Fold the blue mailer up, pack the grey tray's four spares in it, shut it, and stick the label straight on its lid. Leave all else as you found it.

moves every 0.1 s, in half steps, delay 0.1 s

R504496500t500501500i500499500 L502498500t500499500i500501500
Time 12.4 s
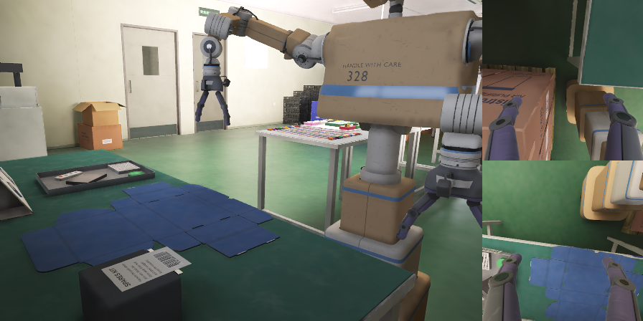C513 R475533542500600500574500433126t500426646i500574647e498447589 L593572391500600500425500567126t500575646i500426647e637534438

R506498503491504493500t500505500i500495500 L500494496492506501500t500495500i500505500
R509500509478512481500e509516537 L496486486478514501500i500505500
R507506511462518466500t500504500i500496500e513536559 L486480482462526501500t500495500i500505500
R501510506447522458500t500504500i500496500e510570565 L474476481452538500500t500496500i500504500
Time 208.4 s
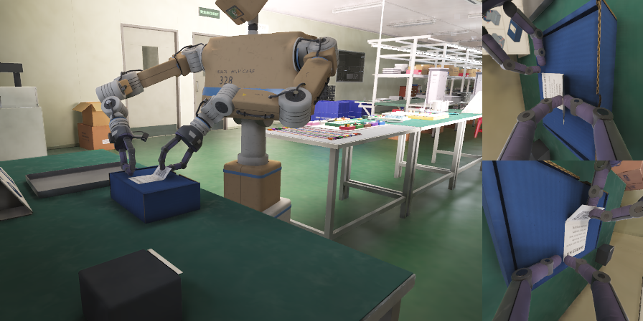C513 R419566495537570439546429446003t500490646i500510646e391506592 L444564495439570463555571544000t500507644i500495645e538518493

R518464482t500493502
R534472462500498500500t500503499
R548488444500494500500t500508498
R553500439t500508498
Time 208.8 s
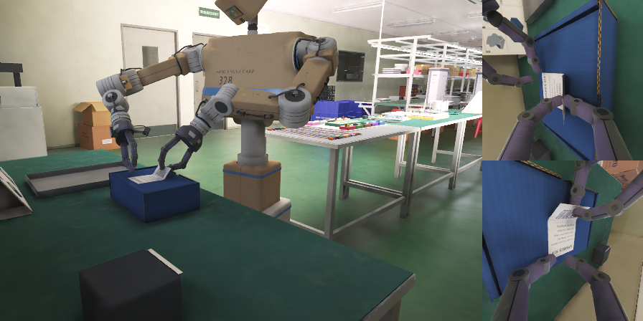C513 R423560490538570440546429446010t500483648i500510646e392503588 L444564496439570463555571544000t500507644i500495645e538518493

R539510457
R518520482
R504526500
R502528502
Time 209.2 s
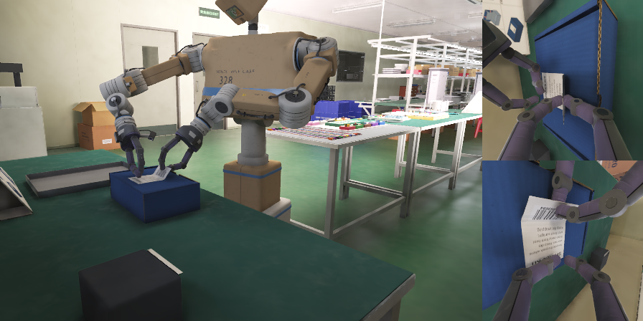C513 R429564482538570440547429447004t500489647i500510646e399503578 L444564495439570463555571544000t500507644i500495645e538518493

R502520502
R502514502500498500500
Rt500495502
R504504502t500492503e503494494
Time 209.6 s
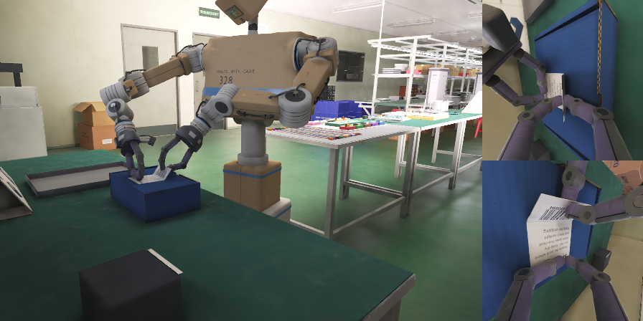C513 R428567482539570440547429448000t500496643i500510647e400505578 L444564495439570463555571544000t500507644i500495645e538518493

R504478502t500490504
R509456505t500489504
R527464521
R543488537t500501500
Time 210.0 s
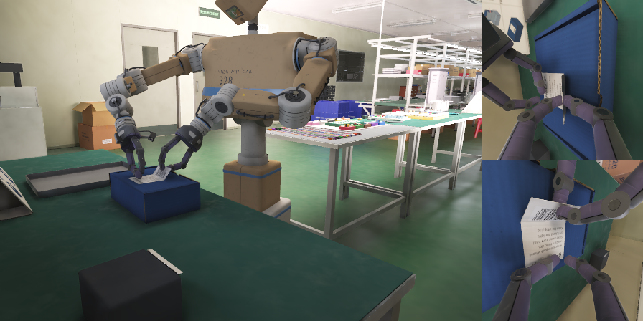C513 R429562482539570440547429448007t500486647i500510647e399503578 L444564495439570463555571544000t500507644i500495645e538519493

R536516532t500503499 L502498500
R516530514t500504499 L500500500
R504530503500500500500 L500500498
R502522500
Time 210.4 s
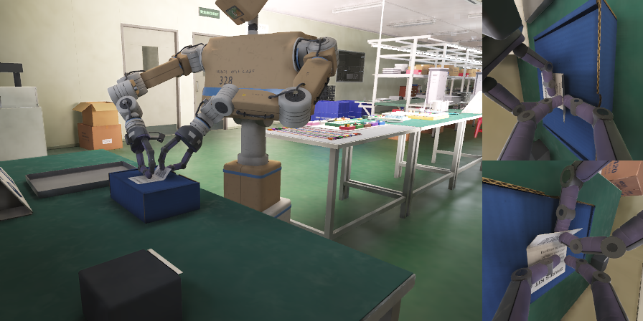C513 R435566487539570440547429448003t500491645i500510647e397506582 L443564495439570463555571544000t500507644i500495645e538518493

R502514502t500497501
Rt500494503
R504506502t500491504
Rt500489505
Rt500488505 Lt500493497i500511495
Rt500487505 Lt500498499i500504498
Rt500486506 Lt500501500i500499500
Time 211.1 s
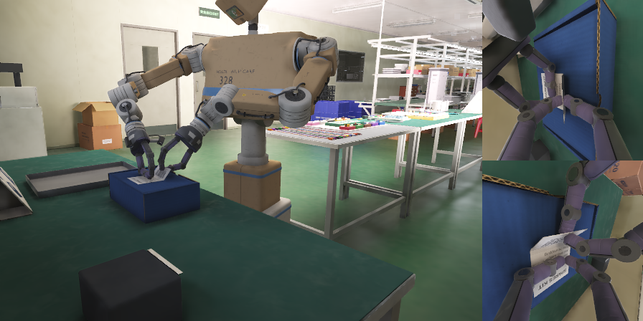C513 R434567487539570440547429448000t500496643i500511647e398508582 L443564495439570463555571544000t500507644i500495645e538518493

Rt500485506 Lt500503500i500497500
Rt500484506 Lt500504500i500496500
Rt500483506 Lt500504500
Rt500482506
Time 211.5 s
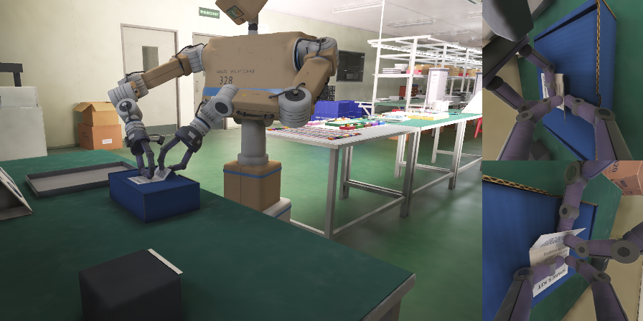C513 R434567487539570440547429448000t500495644i500510647e398507582 L443564495439570463555571544000t500510644i500493645e538518493

Rt500481506 Lt500502500
Rt500480506 Li500499500
Rt500480506
Rt500479506
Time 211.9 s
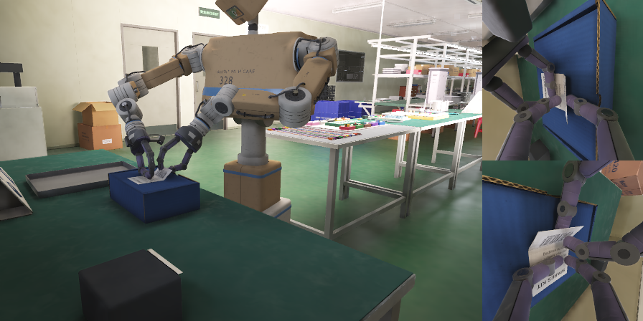C513 R435567487539570440547429448000t500493644i500510647e398507582 L443564495439570463555571544005t500513644i500491645e538518493

Lt500500501
Rt500478506
Rt500478507
L504498503
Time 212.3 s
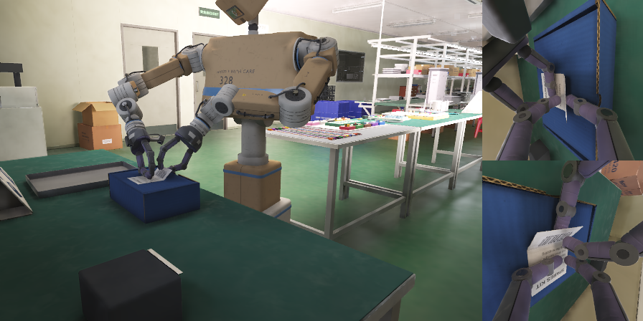C513 R435566487539570440547429448002t500492645i500510647e398507582 L444564495439570463555571544005t500512644i500490645e538518493

Rt500477507 L506498503
L507498505
Rt500477506 Lt500500499
L507496505t500499499
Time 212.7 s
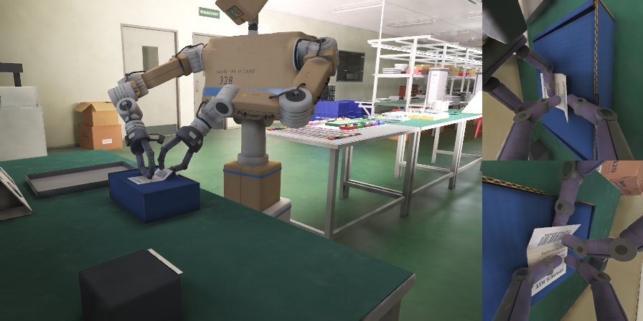C513 R435566487539570440547429448002t500491645i500510647e398507582 L444565496439570463555571544007t500514645i500490645e539519493

L507496505
L507496505t500497498
L507496505
L507496505
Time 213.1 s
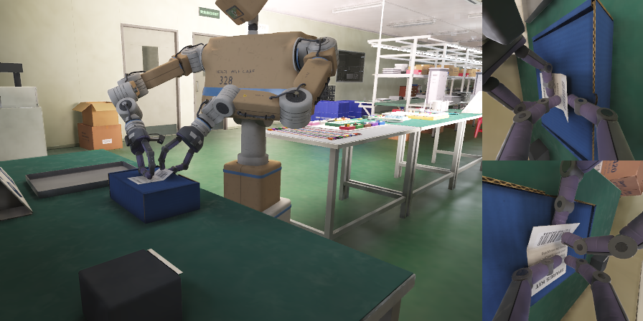C513 R435566487539570440547429448002t500491645i500510647e398507582 L444565496439570463555571544007t500514645i500490645e539519493

L509496507t500497498
hold
L507494507t500497498
L507494507t500497498
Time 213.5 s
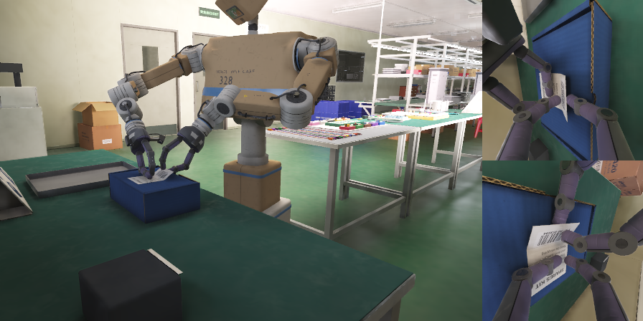C513 R435566487539570440547429448002t500491645i500510647e398507582 L445565496439570463555571544006t500513645i500490645e539519493

L509496507t500496497
L509496507
L507494507
L507494505t500499500i500498500
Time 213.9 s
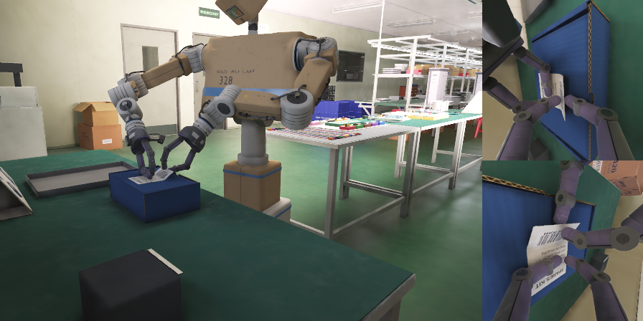C513 R435566487539570440547429448002t500491645i500510647e398507582 L446565497439570463555571544003t500510642i500490645e540520493

L504498503t500503503i500496501
Lt500505503e498496496
L504498503t500504502i500497501
L505496505t500502501
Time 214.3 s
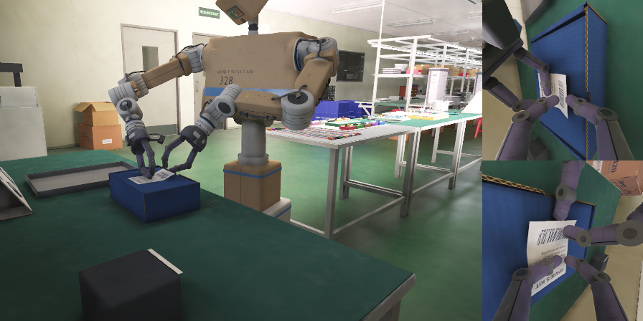C513 R435566487539570440547429448002t500491645i500510647e398507582 L447564498439570463555571544010t500513645i500487646e540520493

L507498505t500501501
L509498505
L509498507
L509498507t500501500
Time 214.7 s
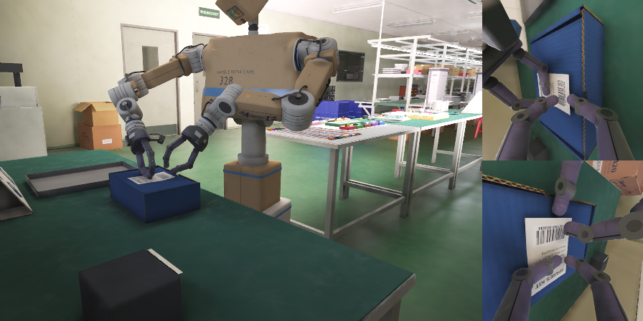C513 R435566487539570440547429448002t500491645i500510647e398507582 L448564499439570463555571544012t500515646i500486646e540520493

L509498507
L509498505
hold
hold
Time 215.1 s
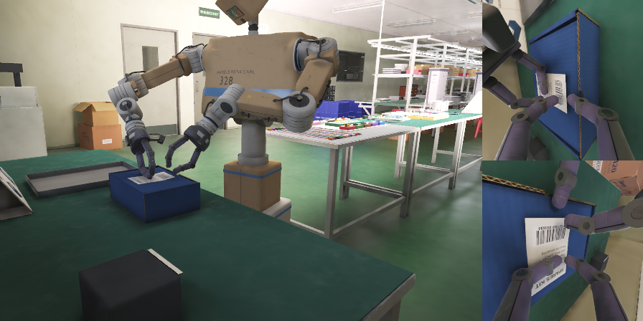C513 R435566486539570440547429448002t500491645i500510647e398507582 L449564500439570463555571544013t500516646i500486646e541522494

Rt500478505
R500512504 L504494502t500506500i500493500
R504490500 L524478501t500518500i500481500
R507464495 L548460498e517534522
R510450497 L561454485500504500500i500487500e520526516
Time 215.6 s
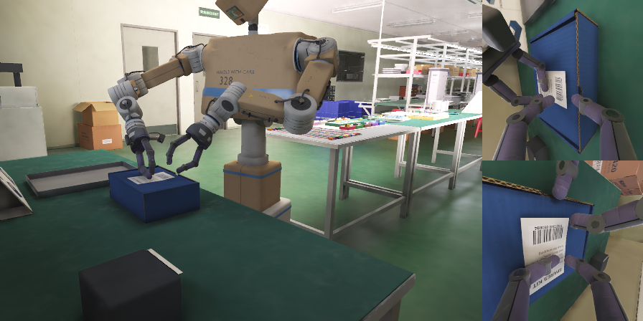C513 R435564486539570440547429448010t500483647i500510647e398507582 L452562500439570463555571544034t500527646i500476646e542523495

R511450505t500492502 L557454471498508500500e523464461
R528466531t500511498 L557458459498510498500e541422423
R547490555t500517497 L557462451500510498500e561416422
R542516547t500516496 L554462449500512498500e579428436
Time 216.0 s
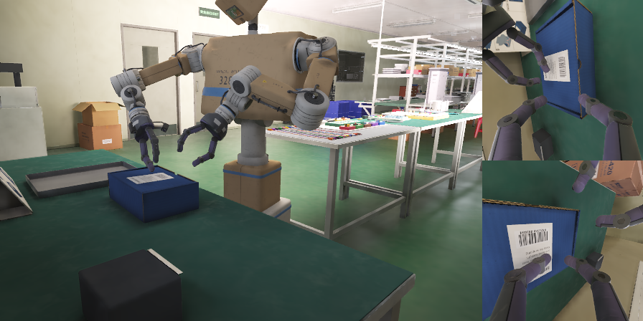C513 R439557489539571440547430447017t500477649i500510647e396503582 L463554493437570466557571540050t500534646i500467646e548519489

R525534527 L554460449500512500500e590430447
R509542507t500504499 L552460449500512500500e590438463
R504542503 L551464452502512500500
R502530502t500501500 L531474472502510500500
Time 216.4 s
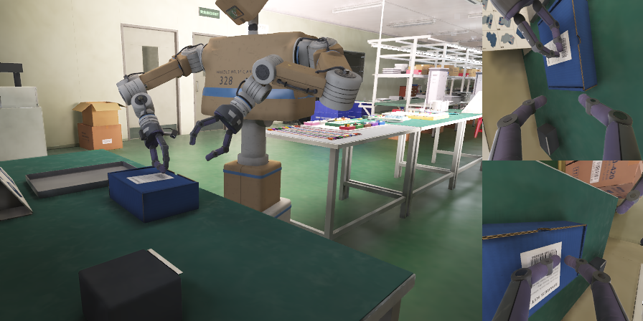C513 R443564494539570440547429447005t500489646i500510647e395509587 L474546483434570471561571535050t500534646i500467646e565505478

R500520502 L513488490
R498514504
R500510502t500495502
R500508502t500493503
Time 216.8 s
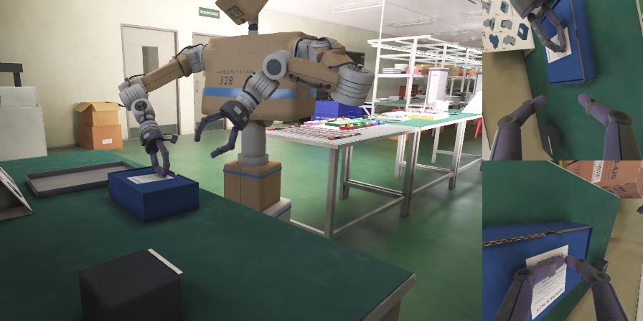C513 R443568494539570440547429448000t500495643i500510647e396511587 L477544480433570474562571534050t500534646i500467646e573502477

R502504502t500491504
R502484502t500489504
R500466502t500488505
R500468502t500490504
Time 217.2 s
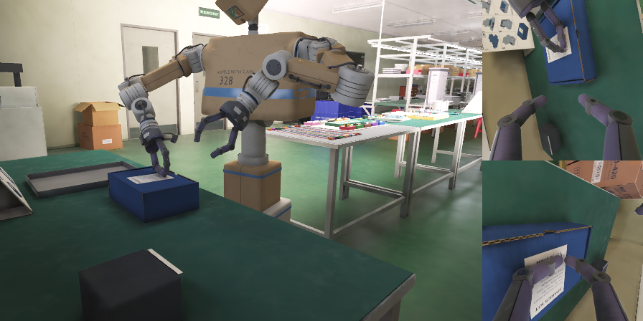C513 R444566494539570440547429447004t500490646i500510647e396511587 L477544480433570474562571534050t500534646i500467646e573502477

Rt500499500
Rt500504498
R500496504t500505498
hold
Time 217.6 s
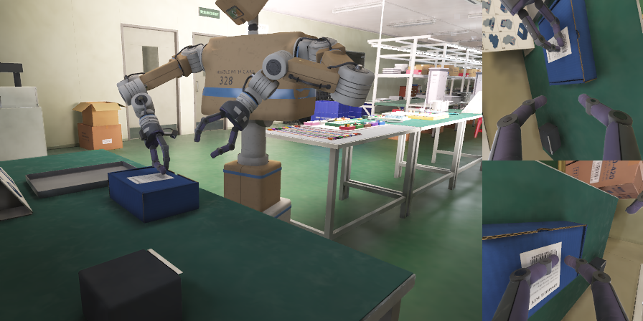C513 R444563494539570440547429447006t500487647i500510647e396509587 L477544480433570474562571534050t500534646i500467646e572502477

hold
Rt500501500
L500498504
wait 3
R492464513t500488500i500512500e485476506 L500498502
R477434529t500477500i500523500
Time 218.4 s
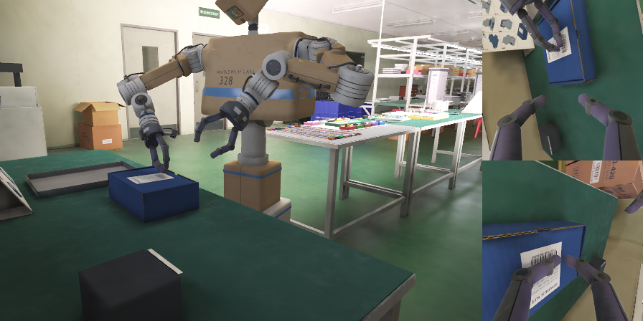C513 R444563494539570440547429447004t500490646i500510647e396509587 L477545480433570474562571534050t500534646i500467646e572502477

R460428549
R449446565
R444452573
R442454573
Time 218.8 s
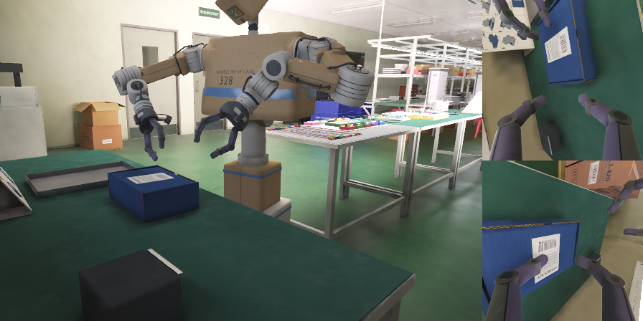C513 R436551503538570440547429447047t500468646i500531647e388502595 L477545480433570474562571534050t500534646i500467646e572503477

R442452573
R446456569
R467470544
R488488518
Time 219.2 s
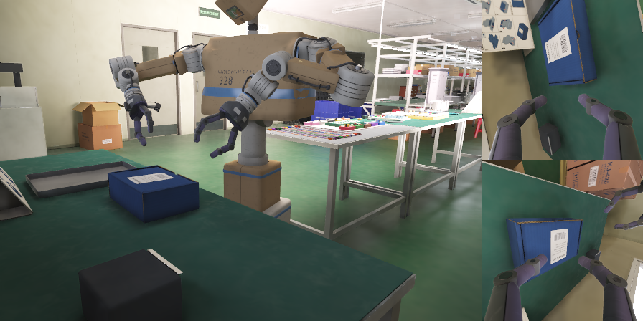C513 R425542517538570440547429447050t500467646i500533647e381496611 L477545480433570474562571534050t500534646i500467646e572503477

R500496502
hold
hold
hold
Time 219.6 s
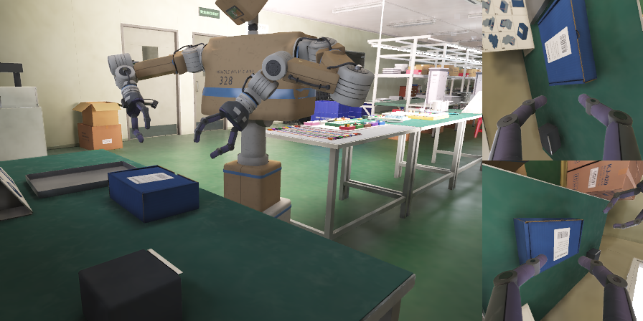C513 R423541519539570440547429447050t500467646i500533647e381495613 L476545480433570474562571534050t500534646i500467646e572503477

hold
R502498502
hold
hold
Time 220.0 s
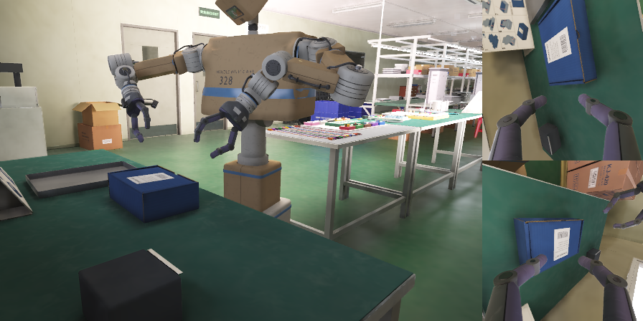C513 R423541519539570440547429447050t500467646i500533647e381495613 L476545480433570474562571534050t500534646i500467646e572503477

hold
hold
hold
hold
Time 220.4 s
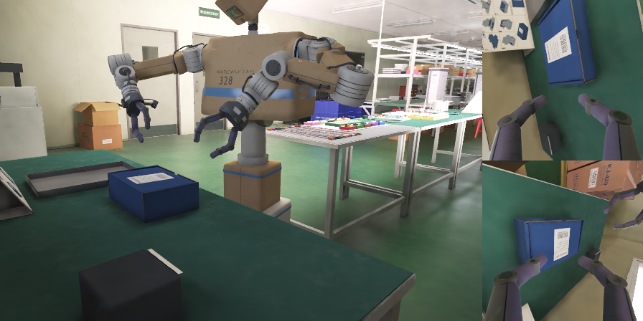C513 R423541519539570440547429447050t500467646i500533647e381495613 L476545480433570474562571534050t500534646i500467646e572503477

done
